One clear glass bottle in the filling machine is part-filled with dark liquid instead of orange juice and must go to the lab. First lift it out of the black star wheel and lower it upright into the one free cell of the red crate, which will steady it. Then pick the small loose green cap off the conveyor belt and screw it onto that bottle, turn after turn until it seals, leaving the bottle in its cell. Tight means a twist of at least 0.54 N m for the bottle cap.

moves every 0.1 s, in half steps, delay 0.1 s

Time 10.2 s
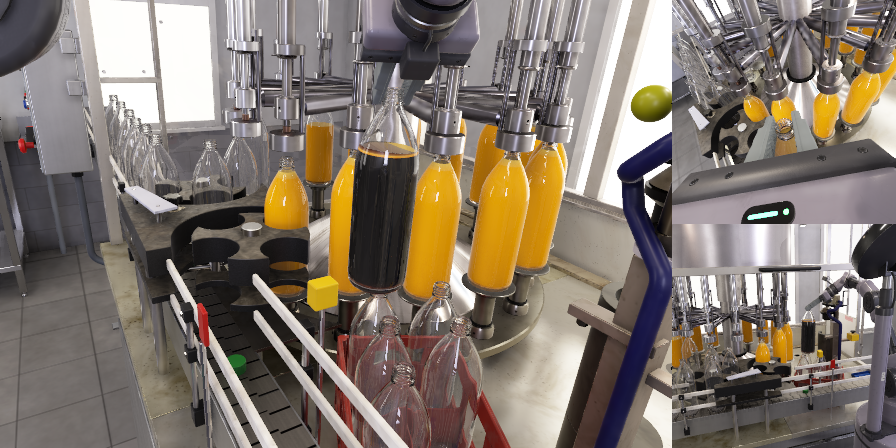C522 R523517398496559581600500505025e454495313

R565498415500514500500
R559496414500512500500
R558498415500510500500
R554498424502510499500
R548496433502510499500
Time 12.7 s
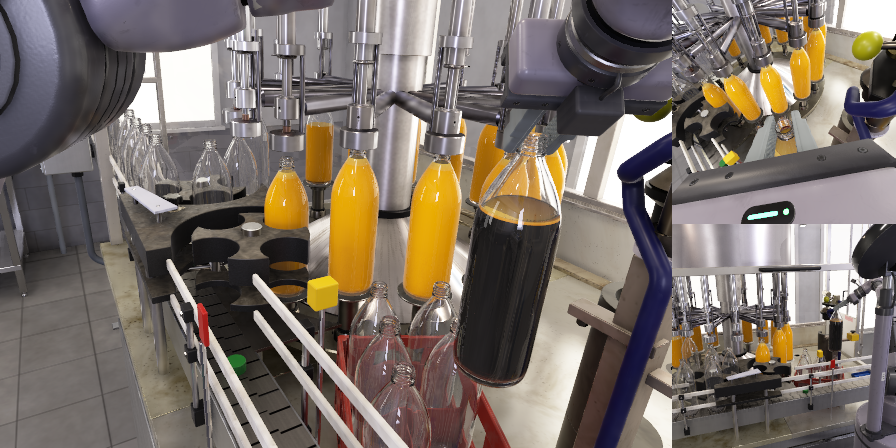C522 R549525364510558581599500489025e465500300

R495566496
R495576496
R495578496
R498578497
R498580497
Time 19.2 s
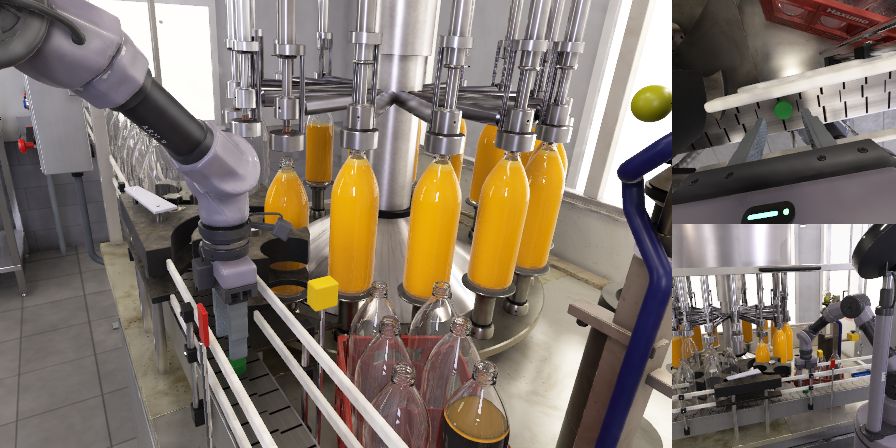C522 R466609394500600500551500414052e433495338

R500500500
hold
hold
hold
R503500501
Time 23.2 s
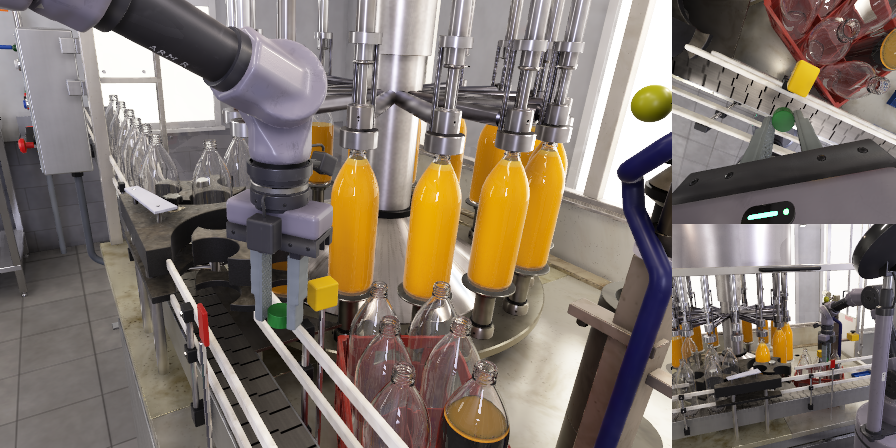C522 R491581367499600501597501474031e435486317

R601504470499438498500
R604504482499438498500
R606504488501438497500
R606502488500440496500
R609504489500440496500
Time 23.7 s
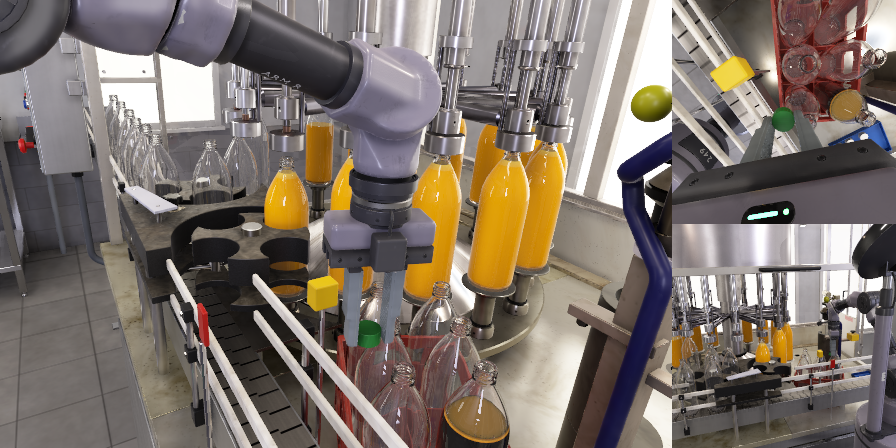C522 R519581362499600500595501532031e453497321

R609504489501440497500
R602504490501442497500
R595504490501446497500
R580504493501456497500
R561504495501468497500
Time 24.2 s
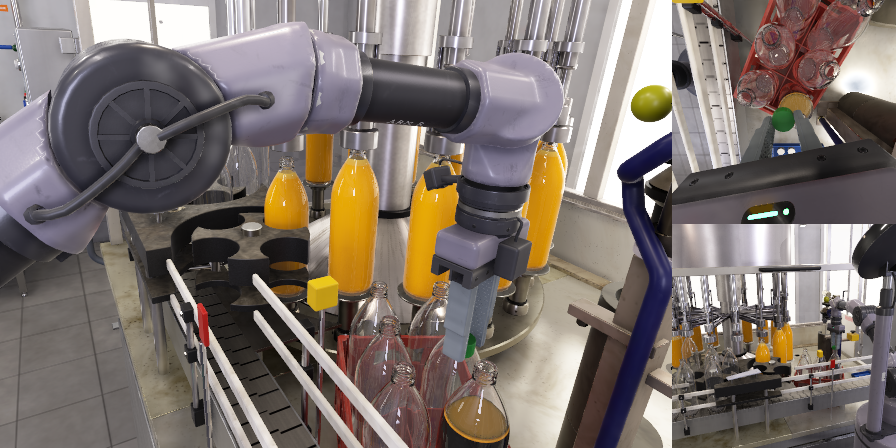C522 R545582359500600500567500574031e473518325

R537502498501480497500
R516502499500490500500
hold
hold
hold
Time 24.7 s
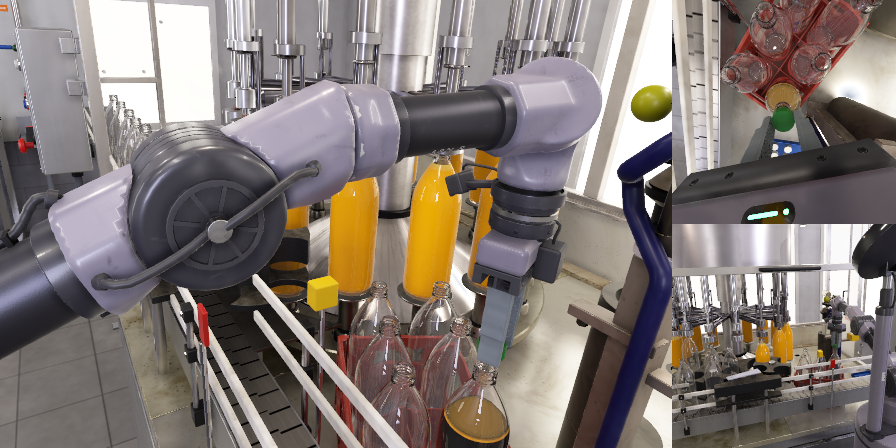C522 R550582359500600500560500580031e478527326

R500504500
R500508500
R500510500
R500510500
R500512500
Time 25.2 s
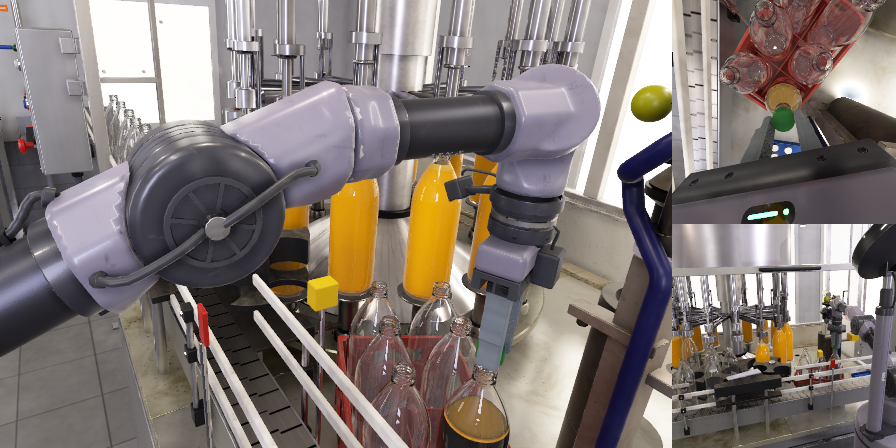C522 R550584359500600500560500580031e478526326

R500512500
R500510500
R500508500
R500508500
R500510500
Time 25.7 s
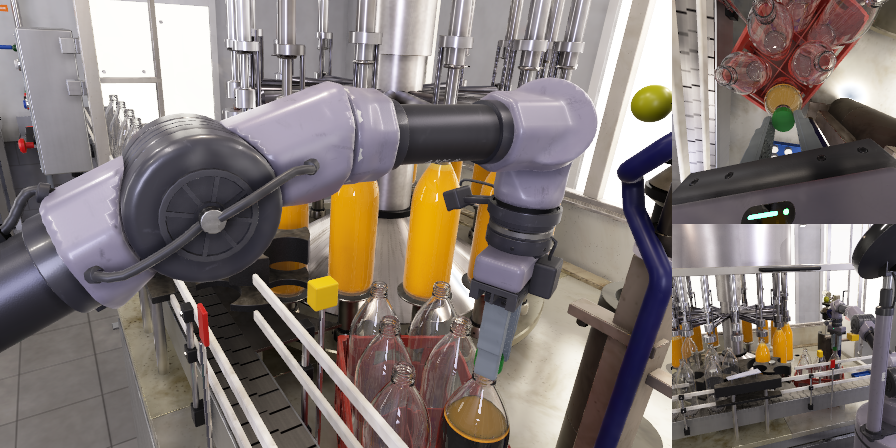C522 R550587359500600500560500580031e478525325

R500510500
R500508500
R500506500
R500506500
R500506500
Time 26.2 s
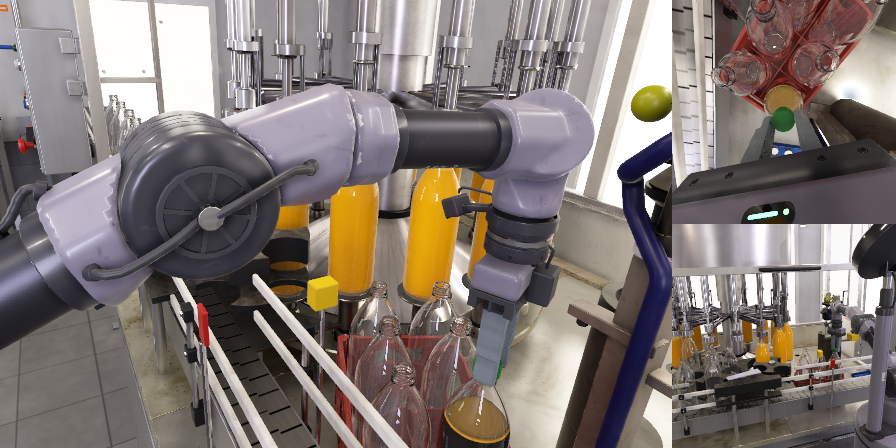C522 R550589359500600500560500580031e477525325

R500508500
R500510500
R500514500
R501500502
hold
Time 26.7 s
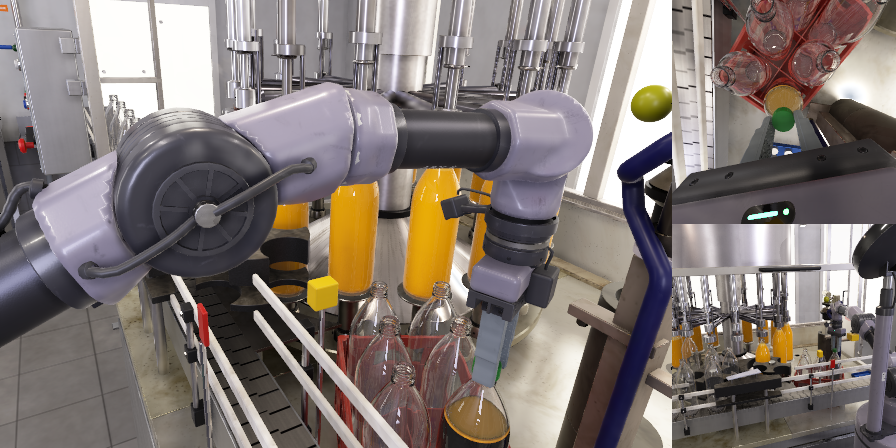C522 R549589359500600500560500580031e477525325

hold
hold
hold
hold
R500502500500534500500
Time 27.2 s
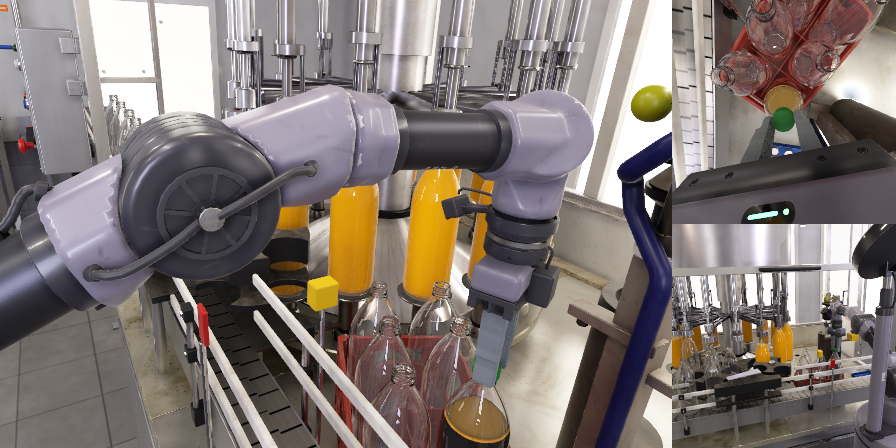C522 R550589359500600500560500580031e477525325

R499504498500570500500
R499504498500594500500
R497504499500608500500
R497504499500614500500
R496504500500614500500
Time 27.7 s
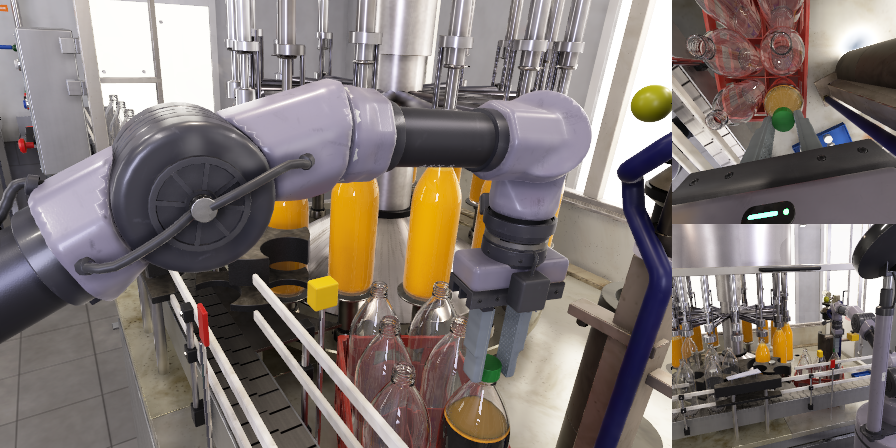C522 R549589359500600500600500504031e476523325

R496504500500614500500
R497504502500616500500
R497504502500616500500
R498504504500614500500
R498504504500614500500
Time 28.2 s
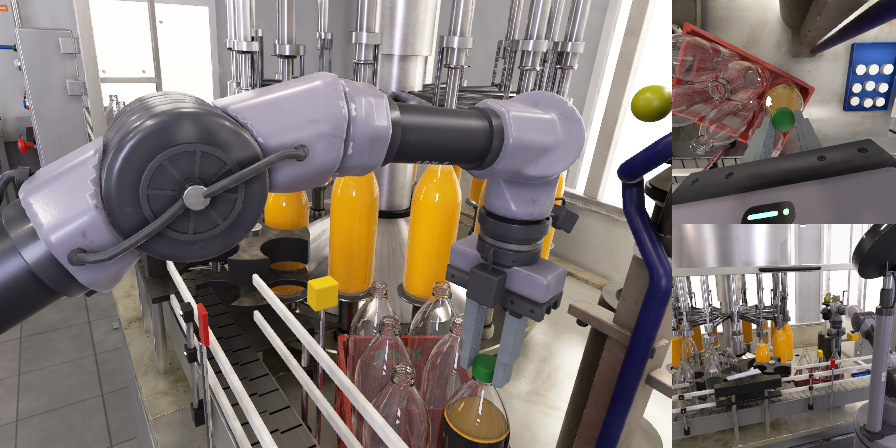C522 R548589359500600500550500413031e476522325

R500504504500616500500
R500504504500616500500
R500504504502614499500
R502504503502614499500
R502504503500616500500
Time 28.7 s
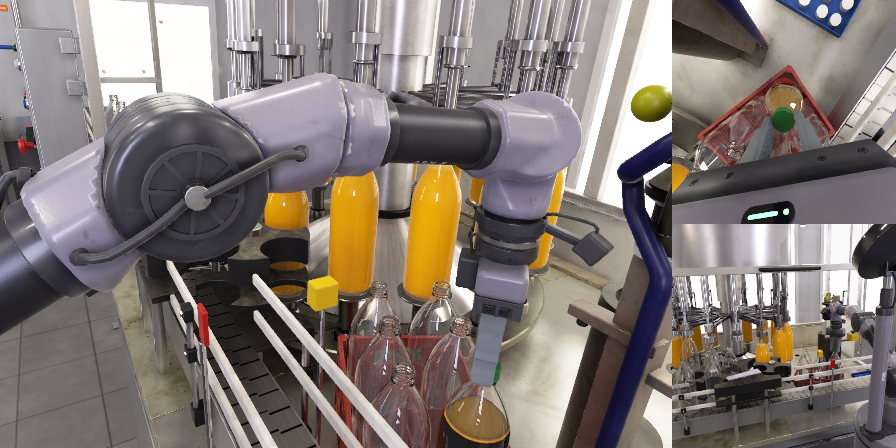C522 R548589360500600500446500416031e476522326

R505504504500616500500
R504504502502614499500
R506504501502614499500
R506504501500616500500
R506504501500616500500
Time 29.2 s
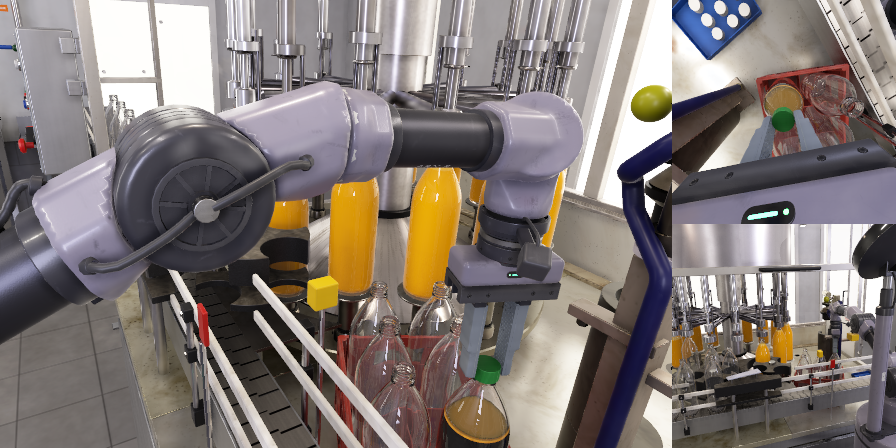C522 R549590361500600500400500509031e477525326

R504504500502614499500
R503504498502614499500
R503504498500614500500
R503504498500602500500
R503504498500582500500
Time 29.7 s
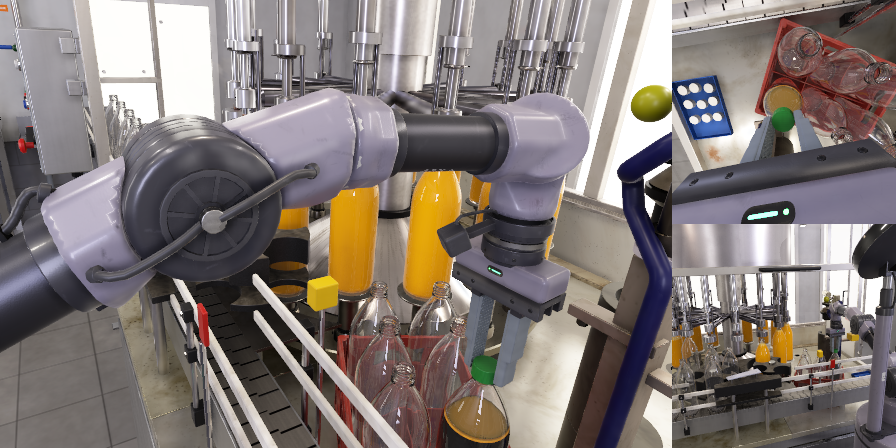C522 R550590360500600500458500591031e478526326

R502504499500548500500
hold
hold
hold
R500500500500500500500
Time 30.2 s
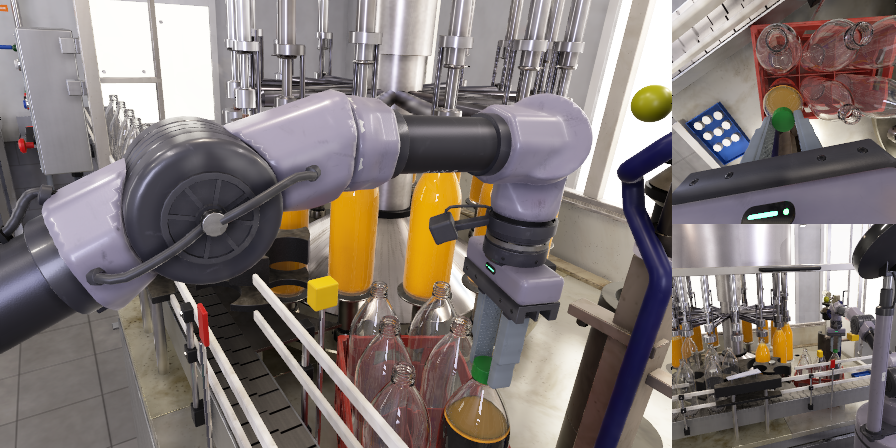C522 R550590360500600501478499598031e478526326

hold
hold
hold
R500500500500500500510
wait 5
R500500500500490500500
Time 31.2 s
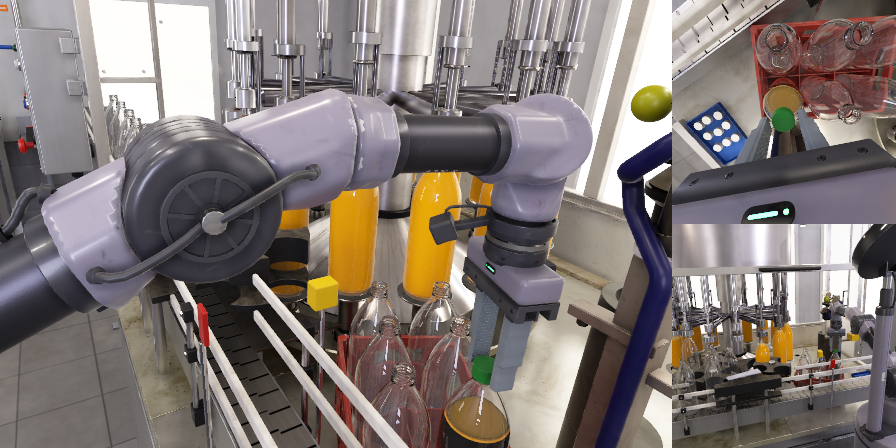C522 R550590360500600501478499598041e478526326

R500498500499470498500
R500496500499446498500
R498492501500422500500
R497490499500406500500
R497488499500398500500
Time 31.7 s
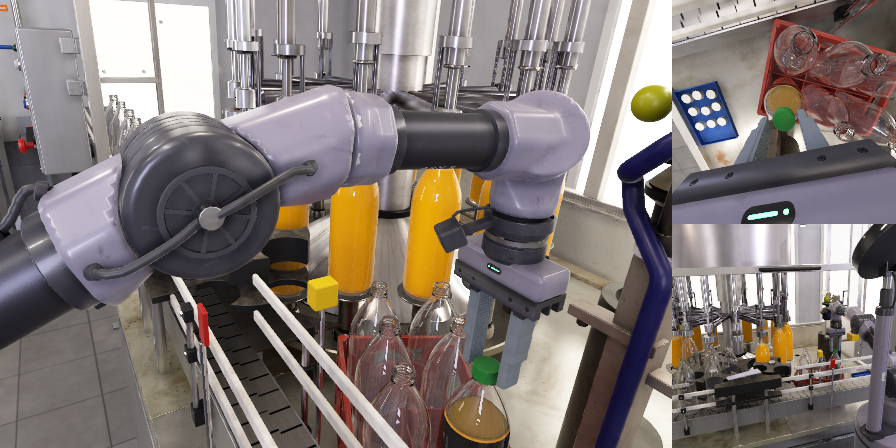C522 R549589360500600500435500576041e477525326

R497486499499396498500
R499488498499398498500
R497488499498408501500
R499492498498426501500
R500496500500448500500
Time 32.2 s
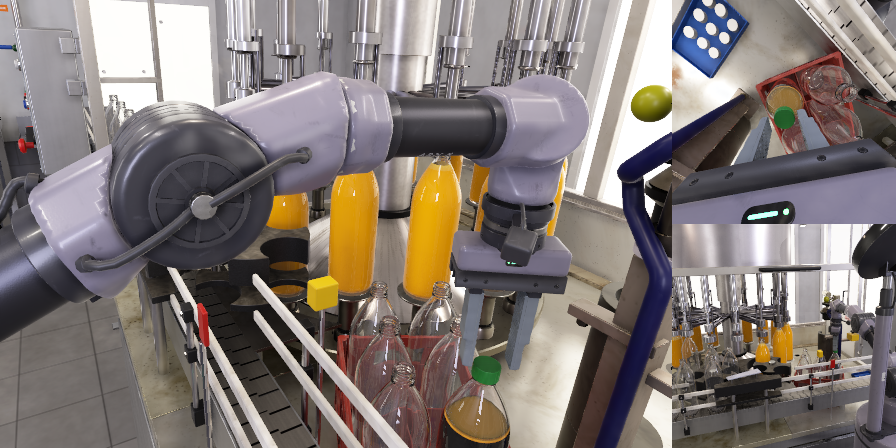C522 R549585360501600500400501494041e476524326

R500496500500476500500
hold
hold
hold
R500500500500500500484
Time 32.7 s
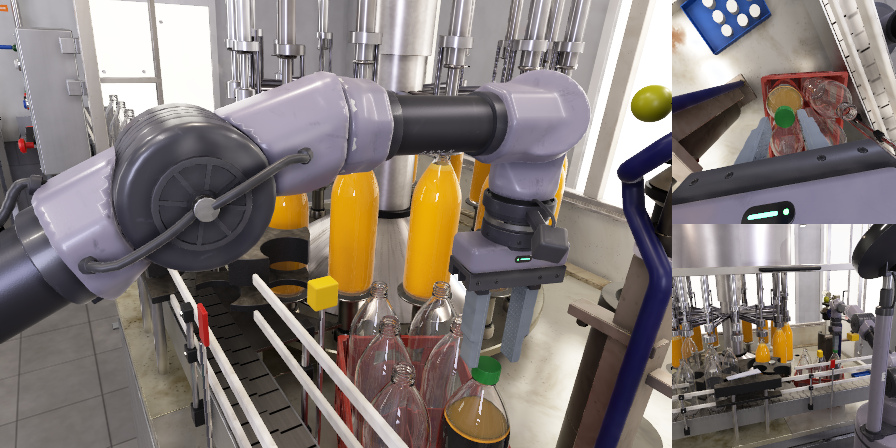C522 R549585360501600500403501478041e477524326

hold
hold
hold
hold
hold
R498502501
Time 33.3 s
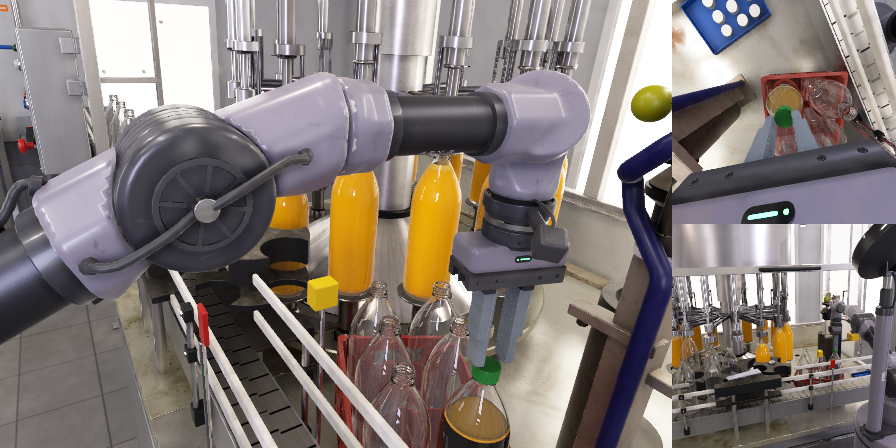C522 R549585360501600500403501478025e477524326

R497504499
R497508499501500502500
R500512500
R500516500
R500516500
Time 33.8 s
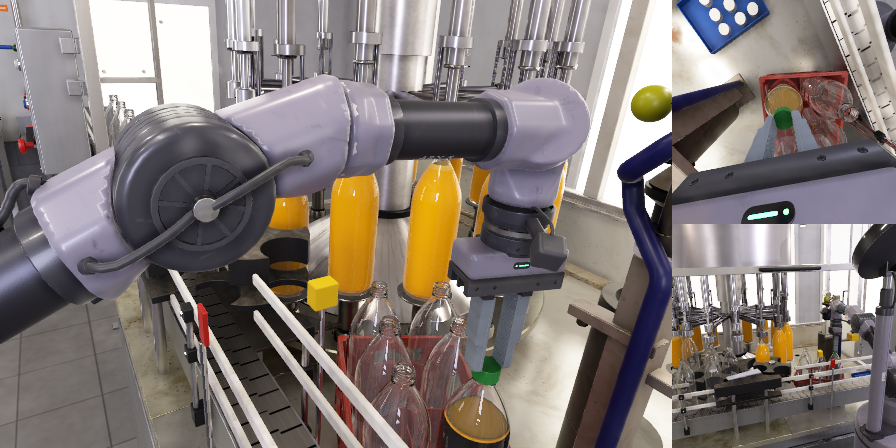C522 R548586360500600500403501478025e476523326

R500520500
hold
hold
R500528500498516501500
R500534500499534503500
